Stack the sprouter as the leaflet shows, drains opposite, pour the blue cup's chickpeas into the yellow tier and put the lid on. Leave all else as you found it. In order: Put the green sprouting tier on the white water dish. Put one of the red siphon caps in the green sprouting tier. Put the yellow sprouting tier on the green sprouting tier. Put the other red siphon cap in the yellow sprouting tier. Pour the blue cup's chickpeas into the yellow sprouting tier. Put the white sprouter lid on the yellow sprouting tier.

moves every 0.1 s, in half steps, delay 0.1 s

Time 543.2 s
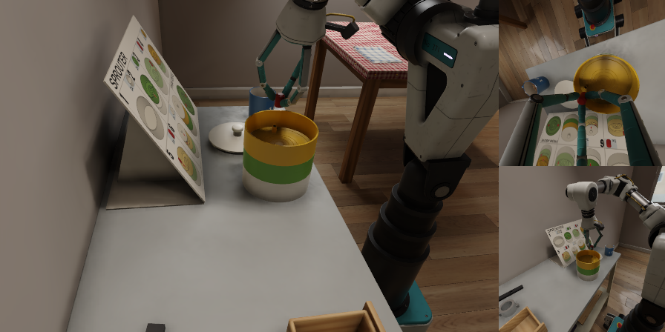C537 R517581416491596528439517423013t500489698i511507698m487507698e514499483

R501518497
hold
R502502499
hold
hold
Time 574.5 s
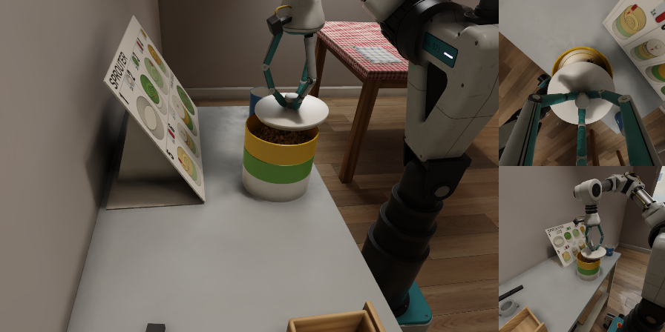C537 R523580411505600507459496591016t500487698i513507699m487507699e520495494

R504500494509500505500
R503500492509500505500
R497502486
R492504479
R487506477
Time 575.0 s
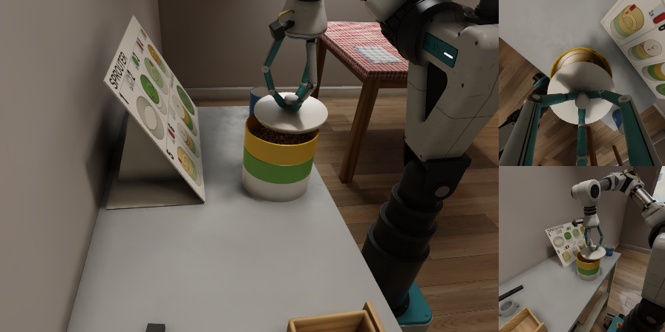C537 R522581410503599512459490591016t500487698i512507699m487507699e520493489

R487508477
R491508482
R496510487
R497508490t500514495i476489489m524488489
R497504490
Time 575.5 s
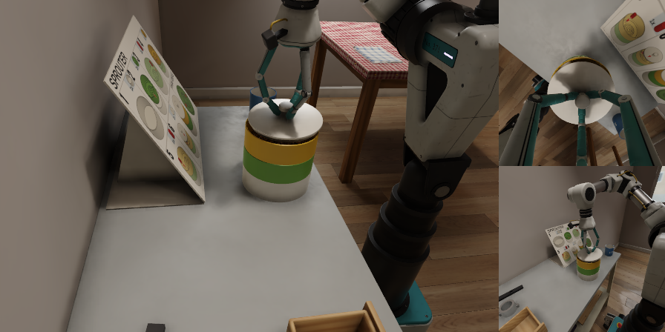C537 R520583406503599512459490591016t500487698i512507699m487507699e518494485

R496502491
R496500491
R498500492
R498500492499498503500
R502502495495498504500
